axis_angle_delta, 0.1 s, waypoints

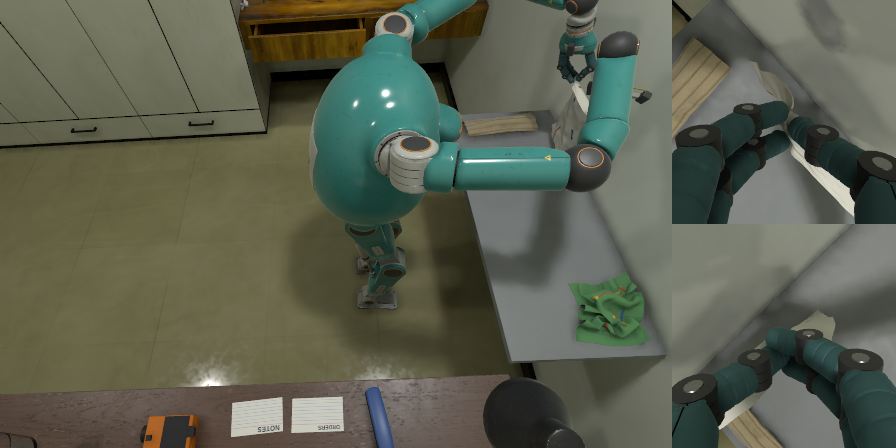R 555 -48 1103, 36 -1 -93, -60 -77 -23, 0, tips 0 -5 144, 12 -3 143, -12 5 147. L 552 151 1106, 37 -2 -93, 66 -70 27, 0, tips 0 12 146, 12 -5 147, -12 -3 147. Base. Camera -124 -782 1840, -3 53 -85, 100 -2 -5

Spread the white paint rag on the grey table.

right position: 0.5 0.4 0.0; rotation: -0.22 0.98 -0.01 0.7; gripper: 0.0; thumb: 0.0 1.7 -1.0; index: 0.0 -0.8 -0.5; middle: 0.0 -1.7 -0.9
left position: 0.5 0.4 0.0; rotation: 0.14 0.99 0.10 0.5; gripper: 0.0; thumb: 0.0 -2.3 -1.3; index: 0.0 1.6 -0.9; middle: 0.0 1.9 -1.1
base: 0.0 0.0 0.0
